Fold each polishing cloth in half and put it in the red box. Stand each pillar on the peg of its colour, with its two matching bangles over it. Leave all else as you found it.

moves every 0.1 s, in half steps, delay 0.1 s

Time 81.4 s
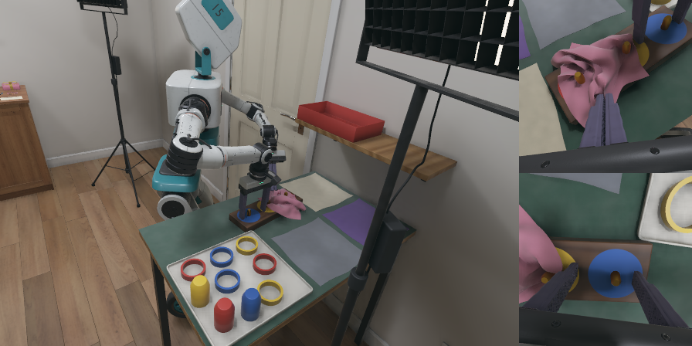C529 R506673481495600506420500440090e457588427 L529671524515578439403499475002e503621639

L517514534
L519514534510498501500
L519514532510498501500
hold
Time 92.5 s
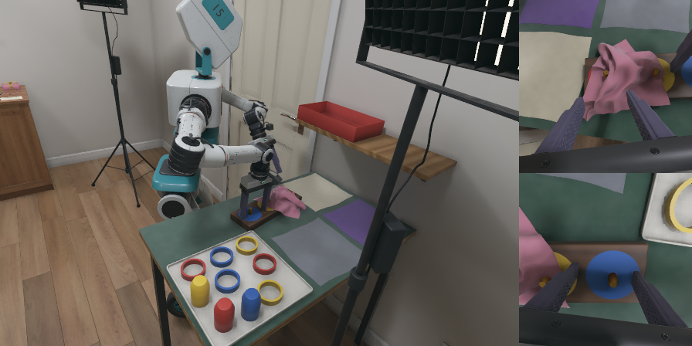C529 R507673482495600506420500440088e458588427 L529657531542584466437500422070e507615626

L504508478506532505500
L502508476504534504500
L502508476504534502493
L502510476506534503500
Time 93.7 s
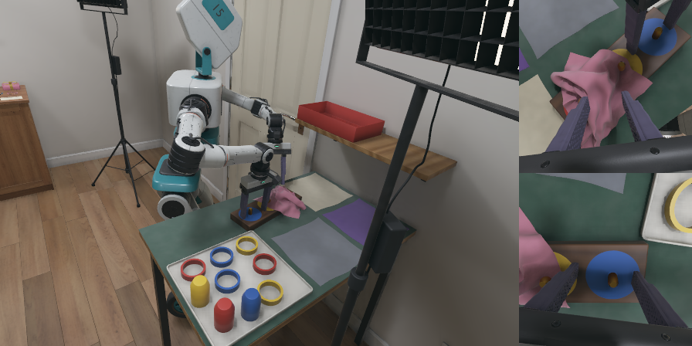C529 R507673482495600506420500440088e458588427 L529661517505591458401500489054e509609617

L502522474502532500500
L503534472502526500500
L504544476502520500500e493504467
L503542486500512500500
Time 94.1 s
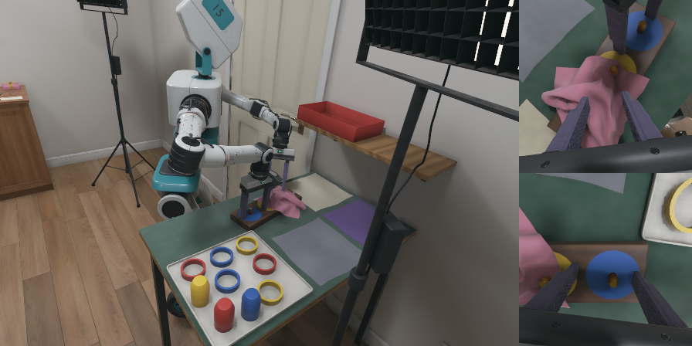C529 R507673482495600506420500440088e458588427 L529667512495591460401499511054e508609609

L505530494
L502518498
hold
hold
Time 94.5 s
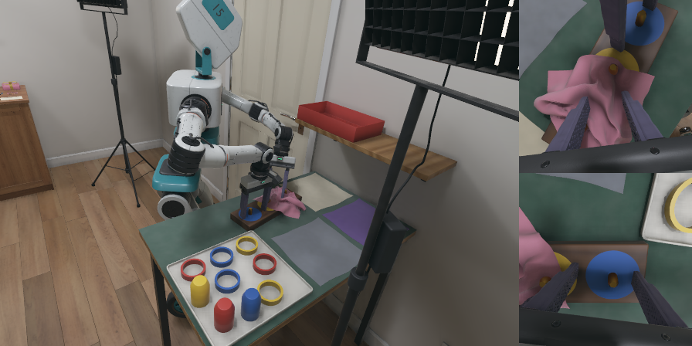C529 R507673482495600506420500440088e458588427 L529672512494591460401500515054e507611609

hold
L502504496
L503508494
hold
L502506496
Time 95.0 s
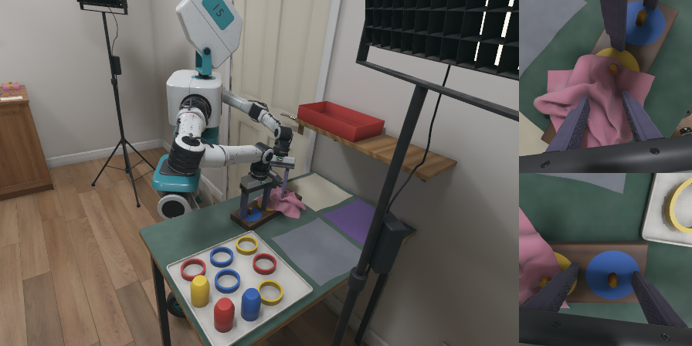C529 R507673482495600506420500440088e458588427 L529672511494591460401500515054e507611608

L502508496
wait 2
L501508494502500502490
L501508494502500502490
L501508494500500500490
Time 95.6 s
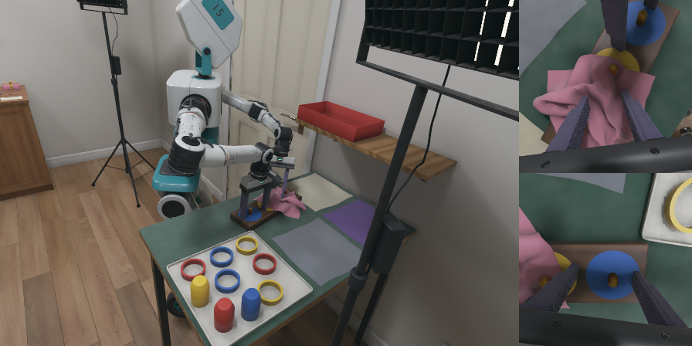C529 R507673482495600506420500440088e458588427 L529672511494591460401500514054e507611608

hold
hold
L502510496502500502490
L502510496502500502490
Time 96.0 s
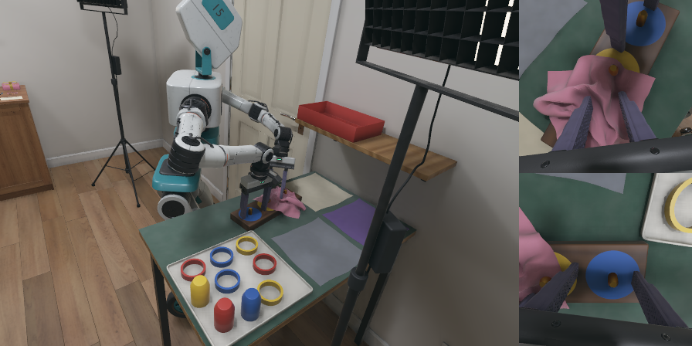C529 R507673482495600506420500440088e458588427 L529672511494591460401500514035e507611608

L500510498502500500490
L500510498500500500490
L500510498500500502490
L500510498502500502490
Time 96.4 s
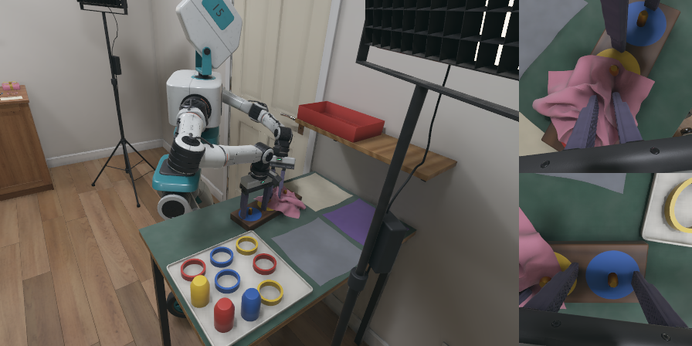C529 R507673482495600506420500440088e458588427 L529672511494591459401500514016e507611608

L502512498502500500492
L502512498502500500493
L502510498502500502495
hold
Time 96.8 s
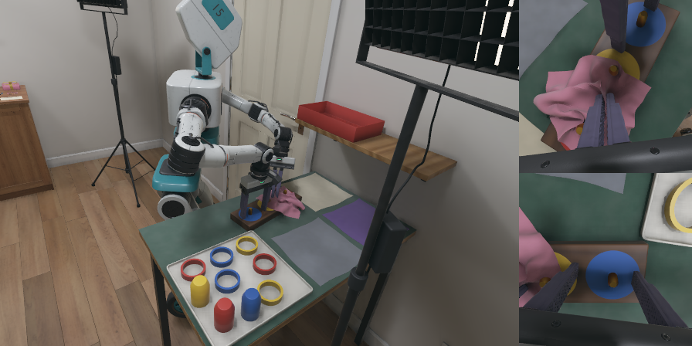C529 R507673482495600506420500440089e458588427 L529672511494591460401499514006e507611608

L502512498
hold
hold
hold
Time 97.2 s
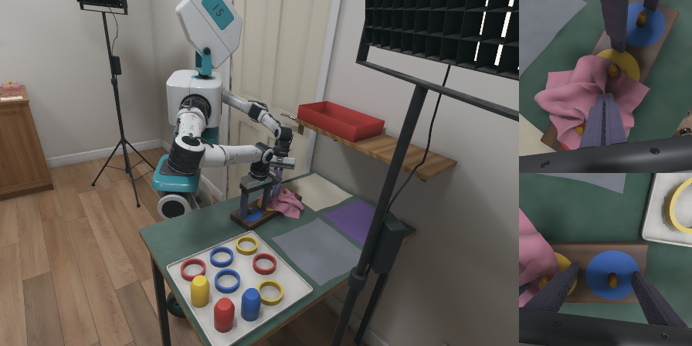C529 R507673482495600506420500440089e458588427 L529672511494591460401499514002e507611608

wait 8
R495534493
R495536493
hold
hold
L502512498502500500500
hold
hold
L504504500502500500500
L504506502502500498500
L506504503502500496500
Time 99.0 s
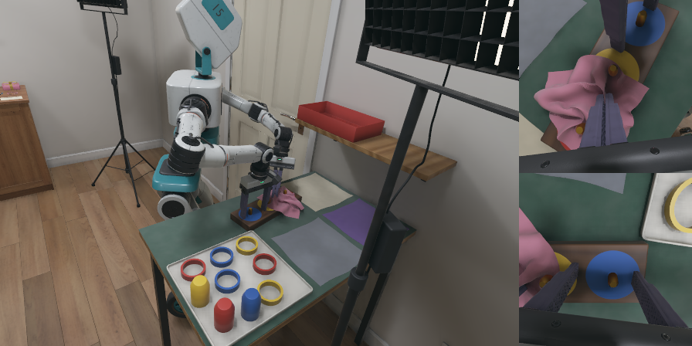C529 R507673482495600506420500440089e458588427 L529672511494591460401500515002e507611608

L506502503502502496500
L506502503
L504502500
hold
hold
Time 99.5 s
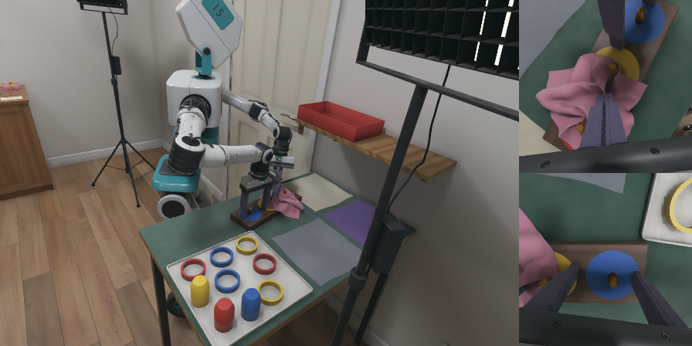C529 R507673482495600506420500440089e458588427 L529672512495592460401502516002e507611609

L506502503502500498500
L508502505502500496500
L509504509502500496500
L509504509502500496500
L509504507
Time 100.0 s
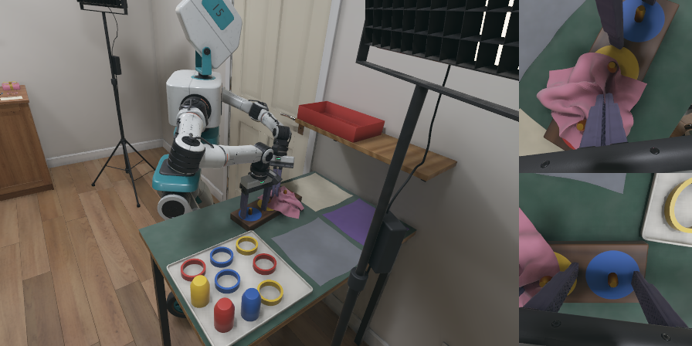C529 R507673482495600506420500440089e458588427 L529672513497592461401504517002e508611610

hold
hold
L511502509504498498500
L513502511504498496500
L515504513503500494500
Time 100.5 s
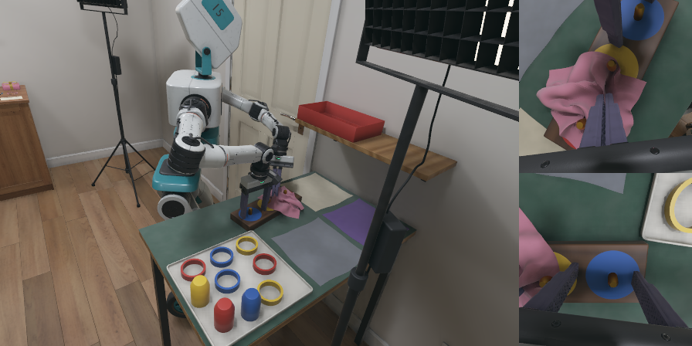C529 R507673482495600506420500440089e458588427 L529672513498592461402505517002e508611610

L505502507500502496500
R495538493 L504502502502500498500
hold
hold
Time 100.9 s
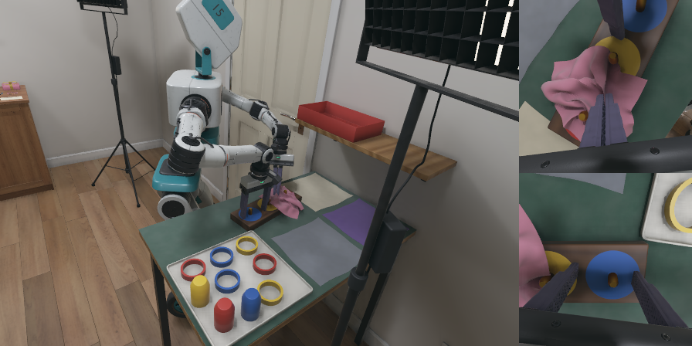C529 R507673482495600506420500440089e458588427 L531672516501593462402508517002e508610612

hold
L504504500
L506502505502502498500
L507502507502502496500
L508504505502500496500
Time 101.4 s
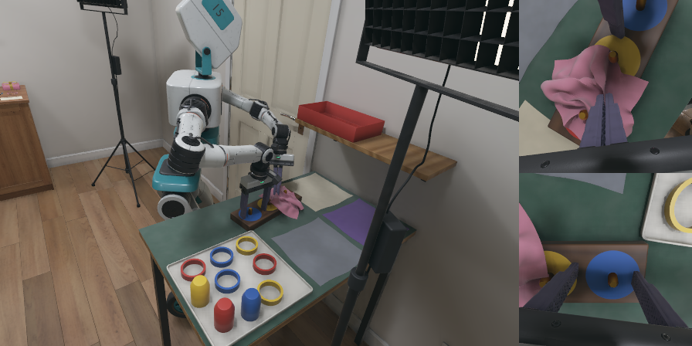C529 R507673482495600506420500440089e458588427 L531671516501593463402508517002e508610613

hold
hold
L502502498500500500500
hold
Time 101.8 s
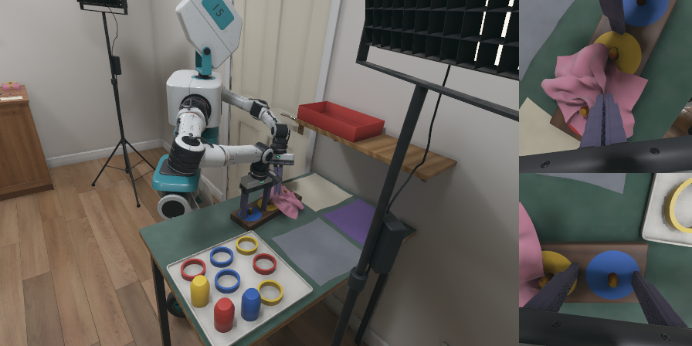C529 R507673482495600506420500440089e458588427 L532672517503593464402510517002e509610613

hold
L504504498502502498500
L506504503
L506502505502500496500
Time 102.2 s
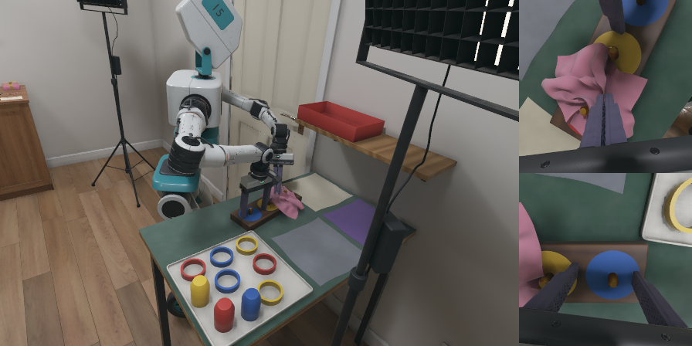C529 R507673482495600506420500440089e458588427 L532671518504593464402511518002e509609614

L505502507
L506504503
L504504498500502500500
hold
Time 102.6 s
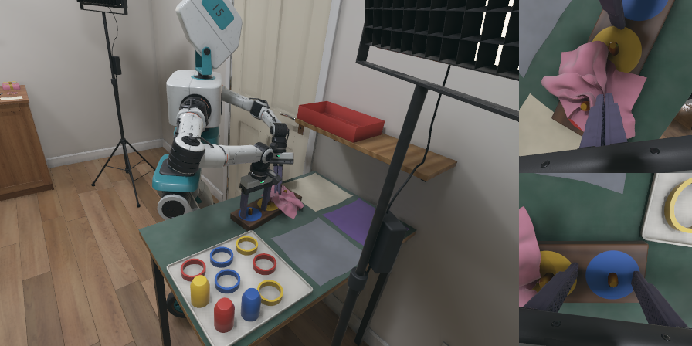C529 R507673482495600506420500440089e458588427 L533671519505593464402513518002e509609615

hold
hold
L496498496500506496500
L490492495501514490500
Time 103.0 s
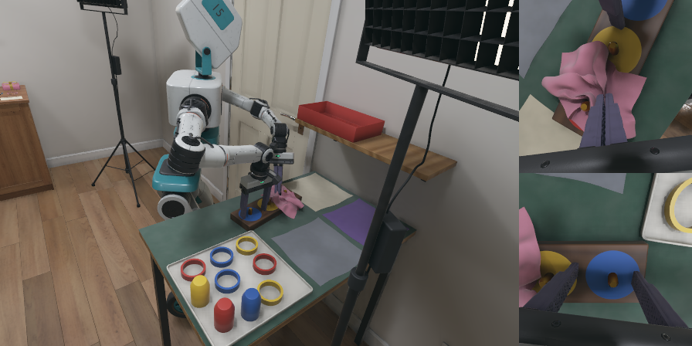C529 R507673482495600506420500440089e458588427 L532671519506593464403514520002e509609616

L486486495499520486500
L483484492498524484500
L481482490498526482500
L479482490500528482500
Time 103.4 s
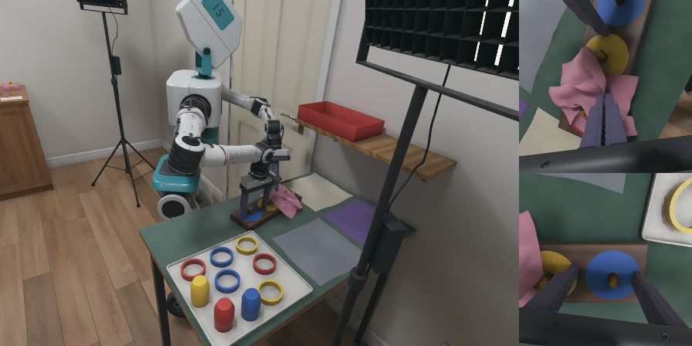C529 R507673482495600506420500440089e458588427 L529667518511592461409525534002e510608618

L479484490500528482500
L477486490498528482500
L475490488496530484500
L475492486493530485500e503492514
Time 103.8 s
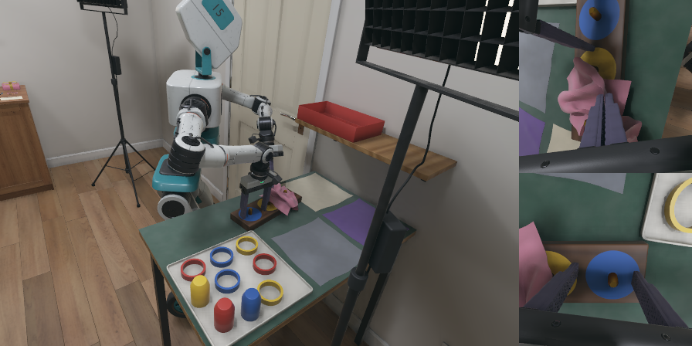C529 R507673482495600506420500440089e458588427 L523663517515589457423538551002e510606620

L473496483493530487500
L471498485495530489500
L471500483493530489500
L473502483493530487500
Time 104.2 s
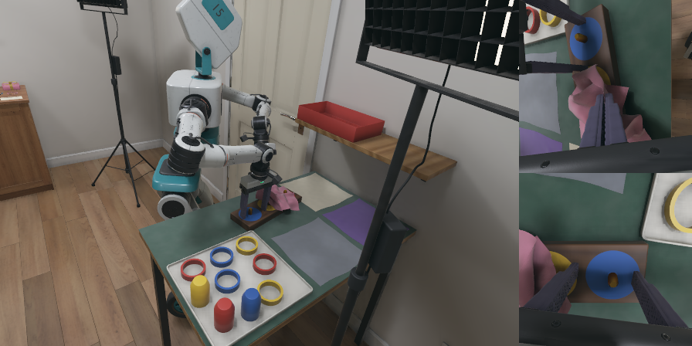C529 R507673482495600506420500440089e458588427 L516662514513584448444549566002e511605623

L479502488495524489500
L485502491497516494500
L491502491
hold
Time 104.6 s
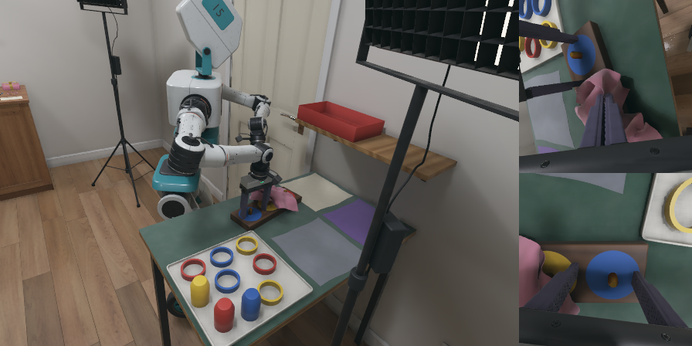C529 R507673482495600506420500440089e458588427 L513662513512582444455554571002e510606625

R495536493 L497500494500502502500
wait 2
L493500491
L491500489
L489502487
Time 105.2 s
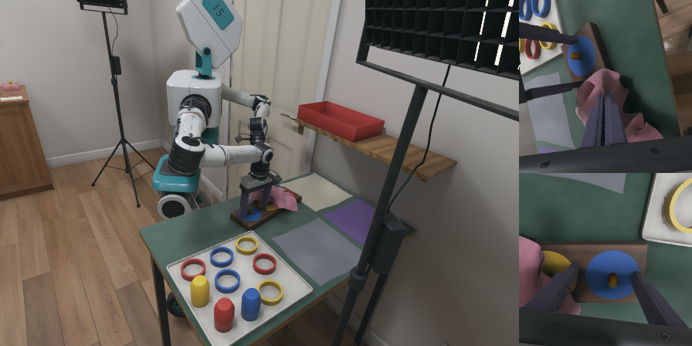C529 R507673482495600506420500440089e458588427 L512662512511582444456555571002e510606624

L495504491
L497504494
hold
hold
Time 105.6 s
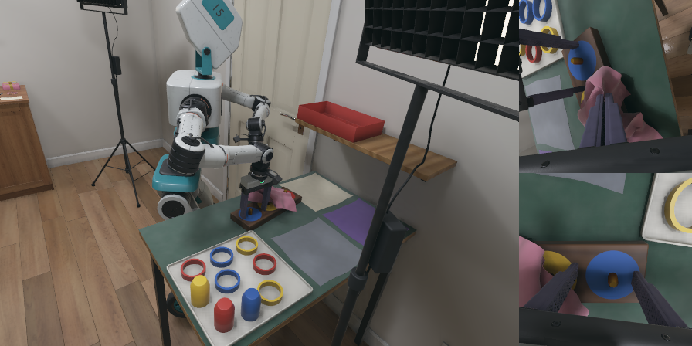C529 R507673482495600506420500440089e458588427 L510662511511582444456555571002e510606623

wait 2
L497502494
L495502491
L491502489
L491502489
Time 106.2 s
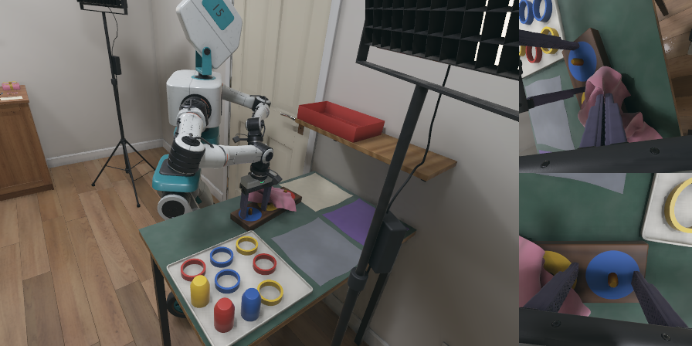C529 R507673482495600506420500440089e458588427 L510662511511582444455555571002e510606623

L493502491
hold
hold
L491502491
L487502489
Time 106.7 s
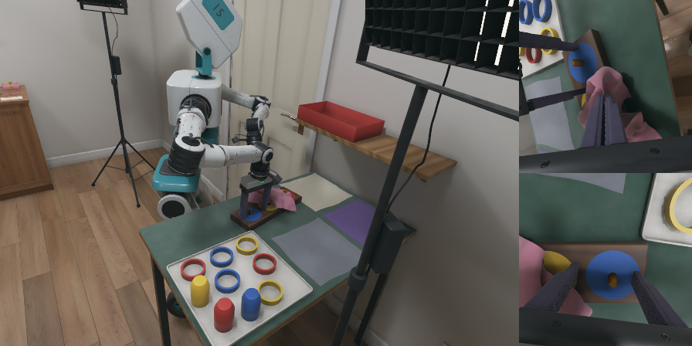C529 R507673482495600506420500440089e458588427 L509662510512582444455554571002e510606621

L485502487
L483500486
hold
hold
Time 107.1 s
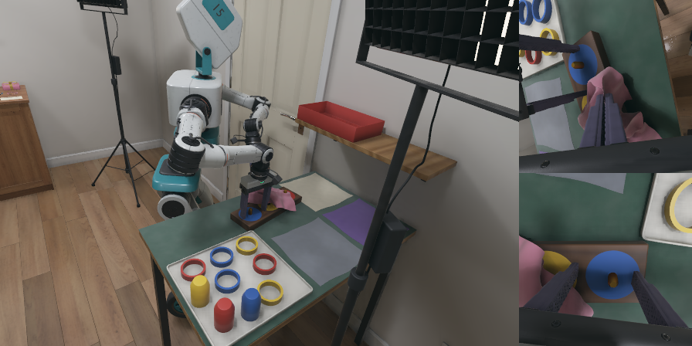C529 R507673482495600506420500440089e458588427 L508662509512582445455554571002e510607620

hold
L485500489
L481502486
L481502486
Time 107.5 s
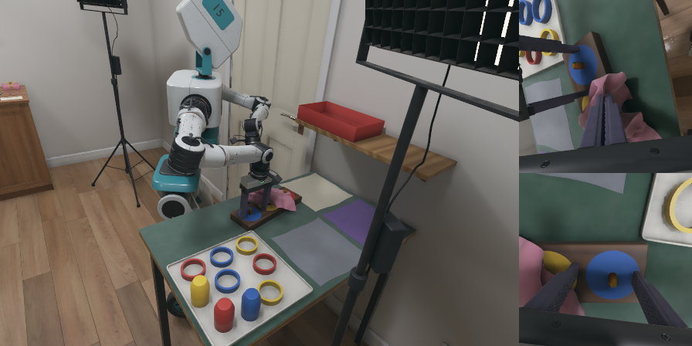C529 R507673482495600506420500440089e458588427 L508662509513582445455554571002e510607620

L481500486
hold
L485500489
hold
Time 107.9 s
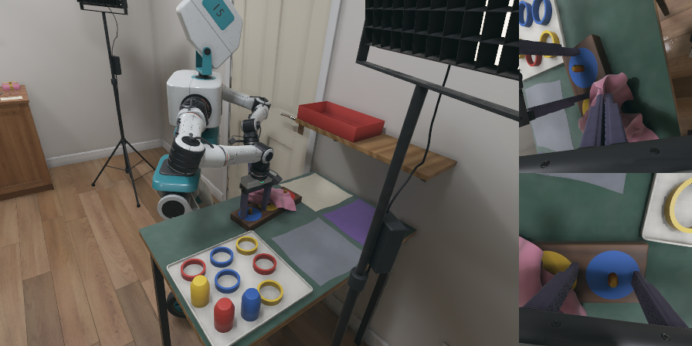C529 R507673482495600506420500440089e458588427 L507663508513582445455554571002e510607619

hold
hold
L483498488
L479498486
L477500484
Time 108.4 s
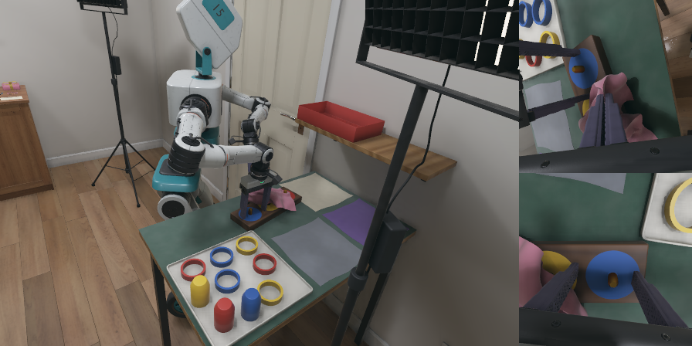C529 R507673482495600506420500440089e458588427 L506663507513582445455555571002e510607618

L477500484
hold
L479498488
hold
hold
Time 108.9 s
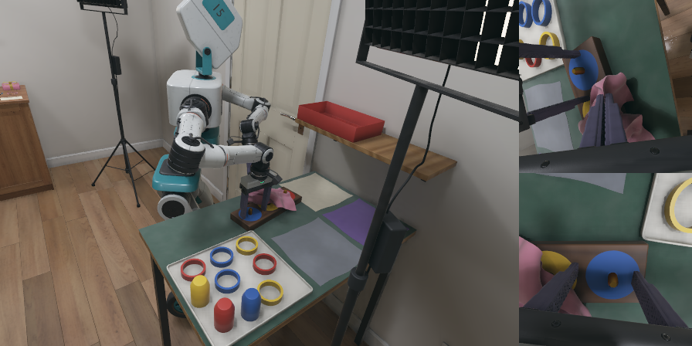C529 R507673482495600506420500440089e458588427 L506663507514583445455554571002e510607617

hold
L477498484
L474498481
L472498481
L470496481
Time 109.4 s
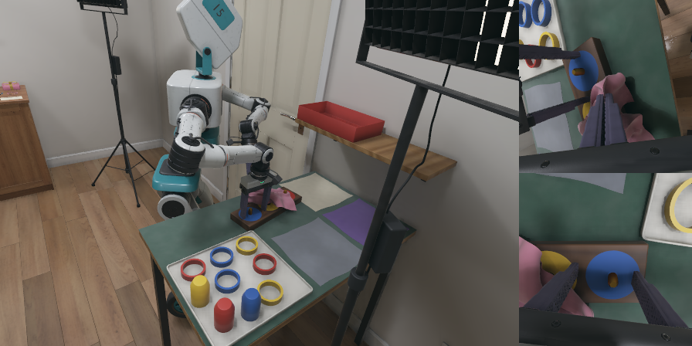C529 R507673482495600506420500440089e458588427 L505663506514583445455554571002e510607616

hold
hold
hold
L471496485
